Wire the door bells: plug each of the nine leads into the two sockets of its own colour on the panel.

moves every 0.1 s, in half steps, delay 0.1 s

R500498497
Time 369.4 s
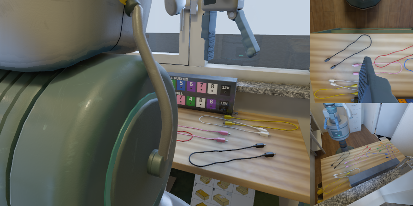C525 R533538385500600500424500565090e496429309

R500502497
R499510498e503514503
R499522498e501528502
R499534498e501540502
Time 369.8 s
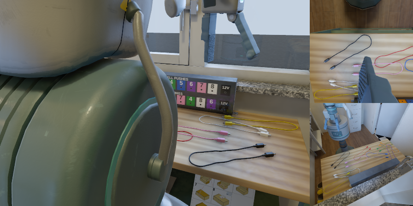C525 R533540385500600499424500565090e496430309

R500544497e503544503
R500552497e502546506
R500550497e502546506
R499542498e501544502
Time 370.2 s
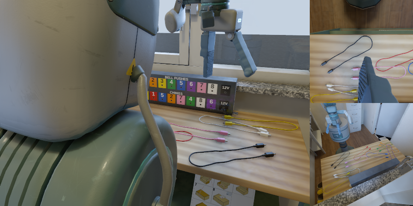C525 R533549385500600499424500565090e496439310

R497538497e501544502
R499538496e501544502
R500540497e501544502
R500540497e503544503
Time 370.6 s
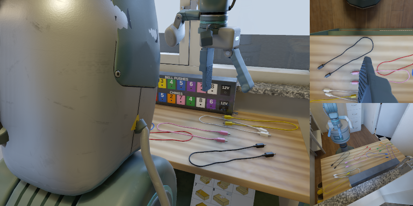C525 R533559385500600499424500565090e496448310

R499540498e503542503
R499538498e501542502
R499542498e503544503
R500540497e501544502
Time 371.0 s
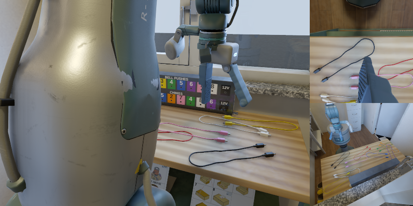C525 R533568385500600500424500565090e496457310

R500540497e501544502
R500536497e500544500
R499530498e499542498
R499516498e499528498
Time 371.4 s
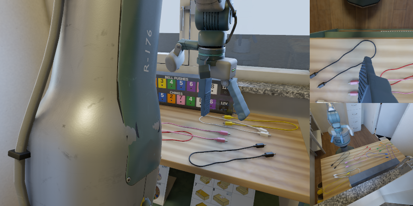C525 R533577385500600499424500565090e496466310

hold
hold
hold
hold
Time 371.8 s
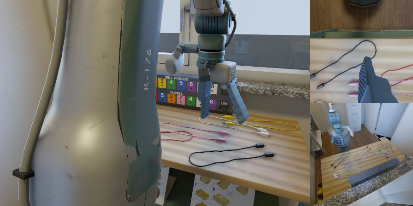C525 R533578385500600500424500565090e496469309

hold
B500502500
B502511500
B505525500
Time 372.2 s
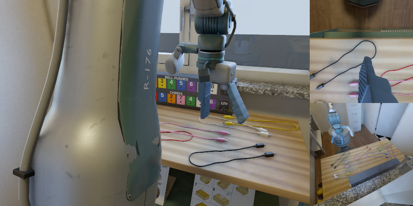C525 R532578386500600500424500565090e495469309

B507540499
B509551499
B510558499
B511559499
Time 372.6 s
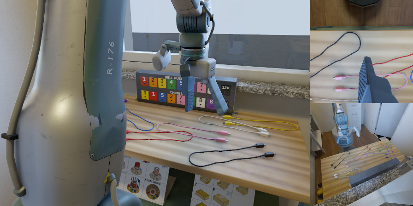C525 R521578400500600500424500565090e486469321

B510557499
B509550500
B507540500
B504526500
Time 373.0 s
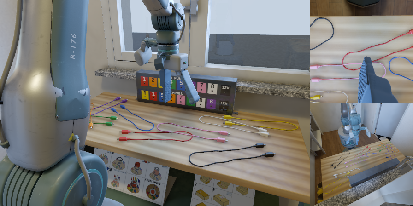C525 R506579418500600499424501565090e471469340

B502512500
hold
hold
hold
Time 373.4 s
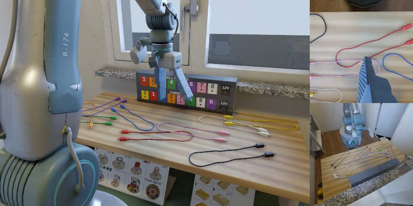C525 R504578421500600500424500565090e466469345

hold
hold
hold
R524508498502502499460
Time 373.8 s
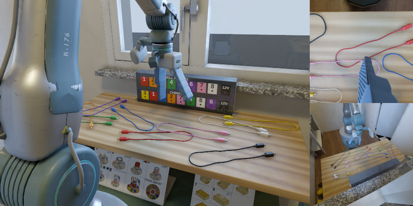C525 R504578422500600499424500565090e467469346

R550520501503508500460
R572532503509526498460
R578534503515542496500
R577532502518550493476
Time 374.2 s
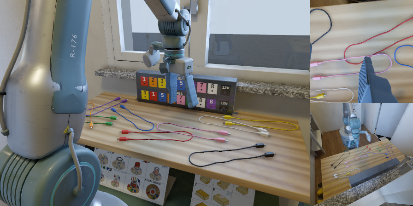C525 R513583422500600502430499572072e471471349

R574528501518554490500
R569526502517558489500
R565526503518558488500
R564526502517558486500
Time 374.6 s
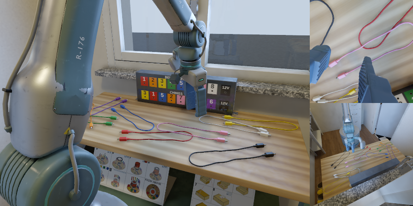C525 R529590423508599512462492592048e476473350

R565526501513558484500
R568526501512556483500
R568530501512554483500
R565536501509550482500
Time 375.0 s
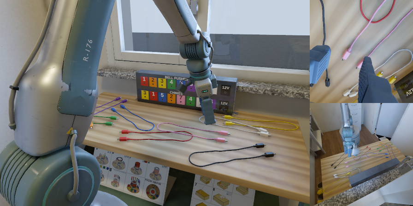C525 R545597423526595515506483598048e481475353

R557540500506542485500
R538544499502526490500
R520540499502512493500
R507524499
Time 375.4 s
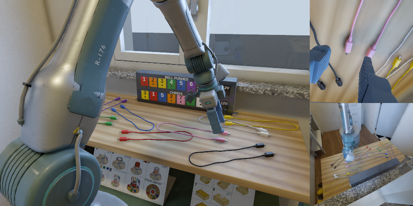C525 R555606423536593510529478593048e487480361

hold
hold
R497498497500500500500
R497500497500500500470
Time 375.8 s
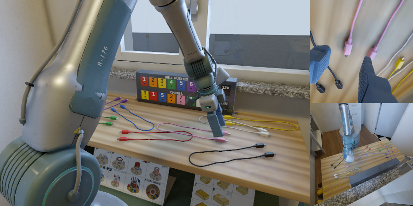C525 R555608424538592511529477593048e488482363

R498512488501500502500
R496528483
R497538484500498503500
R498538494500498503500
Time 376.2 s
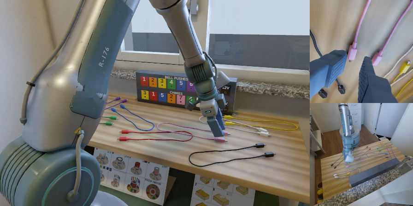C525 R555613421537592511530477593017e489482363

R499530498
R499522498501500502500
R499516498
R499514498
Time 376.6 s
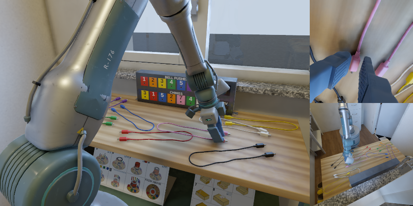C525 R555619421535593512529477593018e492485365

hold
hold
R499502498500500500483
hold
hold
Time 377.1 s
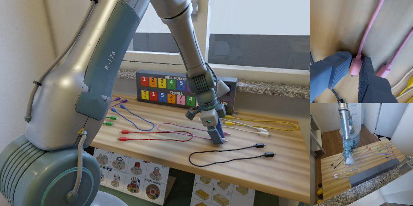C525 R555620421535593512529477593018e493486366

hold
R499500498
R499490498
R497476500
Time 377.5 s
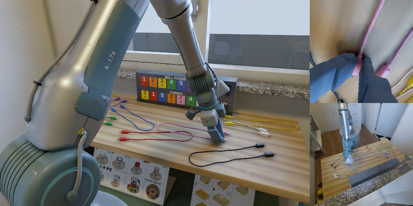C525 R555620421535593512529477593011e493486366

R497460500
R497456497
R499470498
R499488498
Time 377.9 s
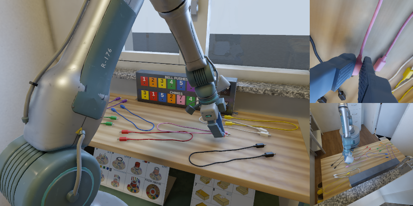C525 R555614421535593512529477593010e490483363

hold
hold
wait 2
R499496498
R499494498
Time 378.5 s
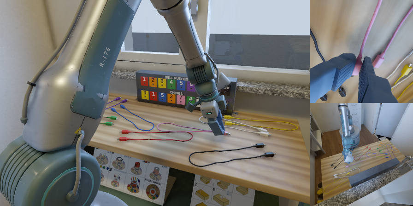C525 R555613421535593511529477593010e490483363

hold
hold
R499498498
hold
R491490508500498500500
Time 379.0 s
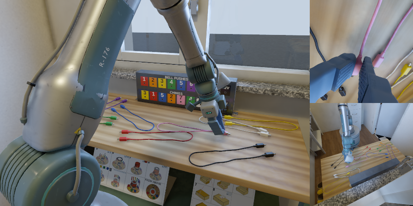C525 R555612421535593512529477593010e490482362

R478478526500494500500
R460472549499480498500
R445478569497462500500
R439486576497448500500
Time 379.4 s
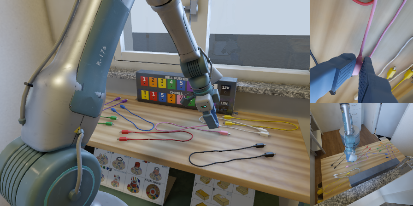C525 R549608428534593514519478596010e487482363

R440492575498442501500
R444492570498438501500
R445492566497438503500
R448492563497438500500
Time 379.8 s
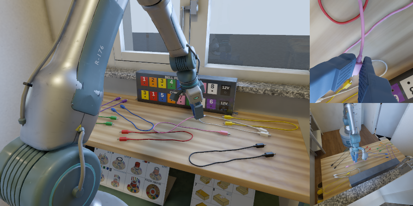C525 R537607444526593525478481596010e483482367

R450494562497438500500
R450494562499438498500
R448494563500438500500
R448496566499440498500
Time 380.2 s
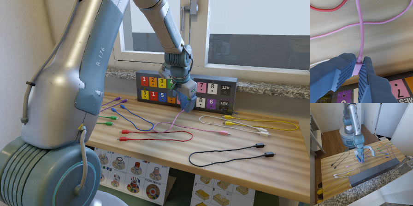C525 R526606458515594531438484577010e482484371

R451500569499440498500
R462514570499446498500
R484528562500456500500
R502534553502470499500
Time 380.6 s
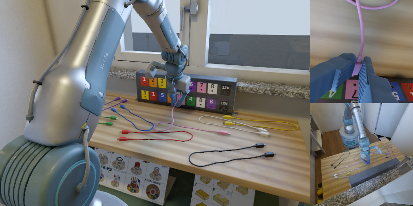C525 R518607471504594533414486549010e482490379

R513524541502484499500
R512510527
hold
R502498499
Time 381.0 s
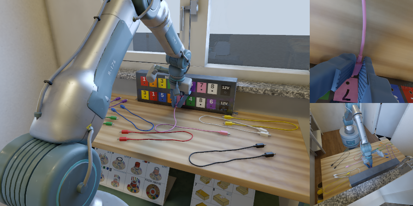C525 R519613481499594533408486536010e486498387

hold
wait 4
R502496496
hold
hold
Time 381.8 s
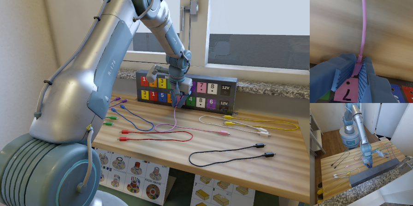C525 R520613481499594533408487536010e486499387

hold
R505500509
R511502517
R511500517498500501500
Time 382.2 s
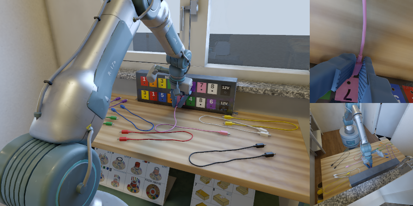C525 R520613481499594534408487537010e486499387

R506496511
R504496507
R504496507
R504496507
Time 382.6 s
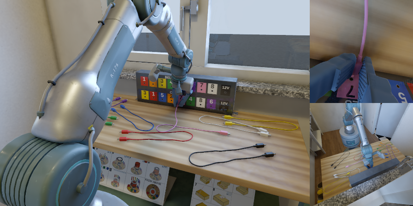C525 R522614485499595533408486537010e487502389

R505496509
R505498509
R505498509
R507496512
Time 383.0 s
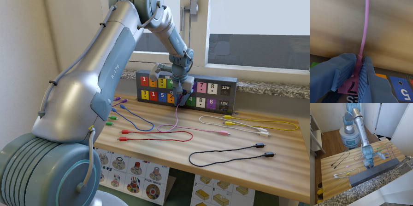C525 R523614487499595532408486537010e488504391

R508494516
R510494515
R511494517
hold
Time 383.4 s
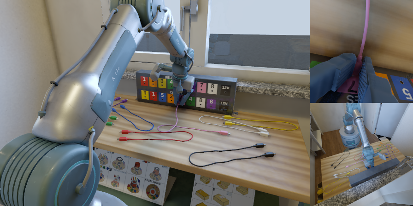C525 R523614488498595531408486537010e489506392

hold
hold
R504496502
R501496494
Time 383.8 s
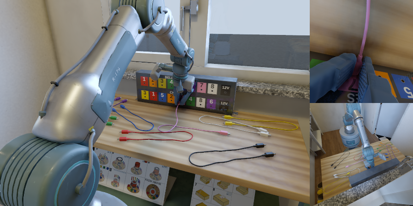C525 R523614489498595532408486537010e489507393

hold
R501496494502500499500
hold
hold
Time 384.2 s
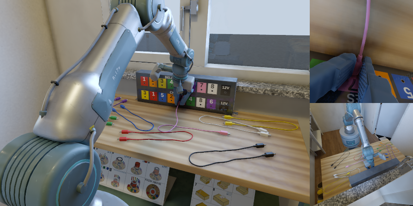C525 R523614489499594533408486536010e488505392

R501494494500500500511
hold
hold
hold
hold
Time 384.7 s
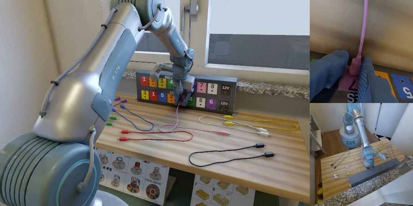C525 R523614488499594533408486536022e488505391

R502498496
R498488488
R495474475500502500500
R514464460502512499513
R550470448502530499500
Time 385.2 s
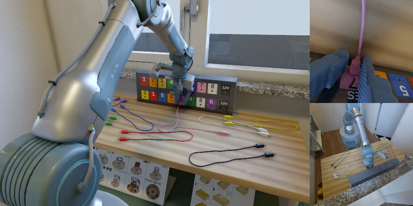C525 R523611485499594533408486537021e488502389

R579482442503546500500
R591490441502558499500
R589492442502564499500
R583492447500566497500
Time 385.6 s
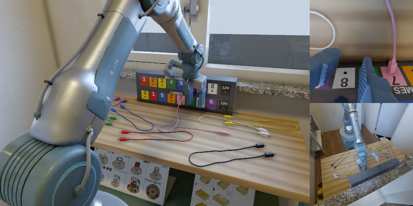C525 R539607474512594533427486567035e490497382

R580494449500566497500
R577494452502566496500
R574494452501564494500
R571494451499564496500
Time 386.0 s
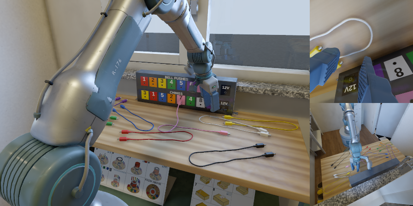C525 R556606463527593525466485593035e493496379

R571494454499566496500
R571494454499566496500
R571494451499566496500
R573494447499564496500
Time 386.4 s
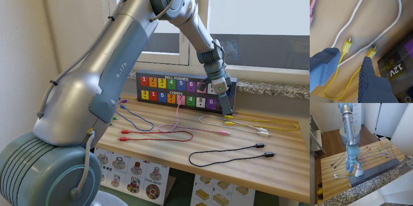C525 R571606454537593508513486598035e497499380

R578494446499564496500
R582494443499564496500
R582500443499560496500
R579506445497552497500
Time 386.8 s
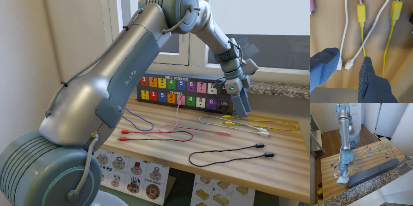C525 R588605442538592490556486582035e506506381

R564520455497536497500
R540534473497520497500
R515530487499508498500
R502514496
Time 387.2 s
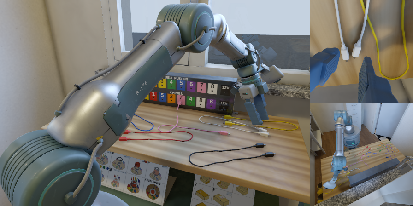C525 R600611434535591480573486567035e515517382

hold
hold
hold
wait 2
R497498500
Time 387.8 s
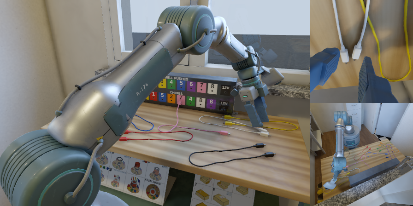C525 R600612434535591480573486567035e515518383

R496498501
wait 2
R499496498
R499498498502500499483
R500514497504498502500
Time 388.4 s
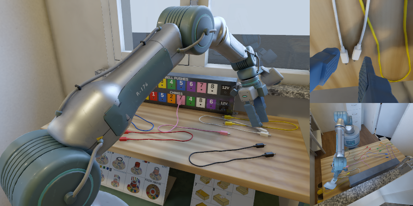C525 R600612434535591480573486567035e515518383

R500528497507496505500
R502532496
R500522497
R497516500501500502500
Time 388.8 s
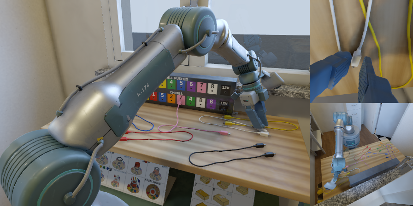C525 R600616434534593483573486567018e517519382

R497512500
R499506498
hold
R499502498500500500483
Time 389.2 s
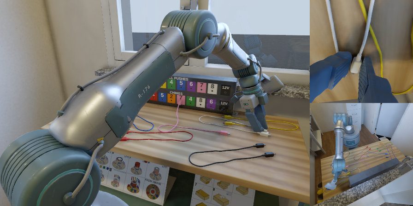C525 R600620434533593484573486567017e517520383

hold
hold
hold
R499496498
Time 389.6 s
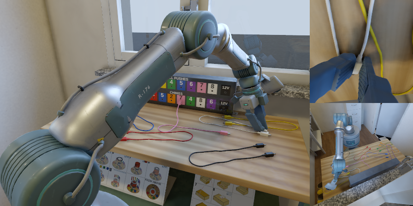C525 R600620434533593483573486567010e517521383

R499486498
R499472498
R496458498
R496456498
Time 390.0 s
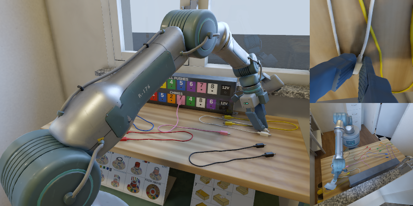C525 R601618434533593484573486567010e517519382

R497470500
hold
R499498498
hold
